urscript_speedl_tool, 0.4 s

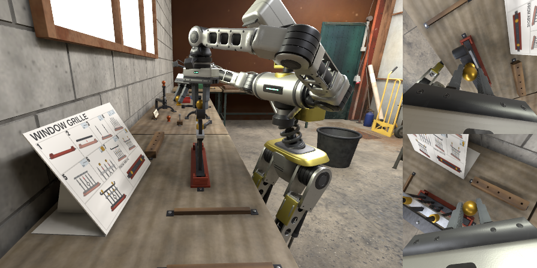R -106 150 1003, -40 85 -35, -67 0 74, 30. L -2 127 726, 0 100 0, -80 0 59, 30. Base. Camera 408, 0 30 95, 100 -1 0

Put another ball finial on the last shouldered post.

speedl(in_tool([-0.005, -0.150, -0.160, 0.18, -0.01, -0.32]), a=5) # right
rq_move(255) # right
speedl(in_tool([0.000, 0.000, 0.000, 0.00, 0.00, 0.00]), a=5) # left
rq_move(208) # left
set_base([0.000, 0.000, 0.000])
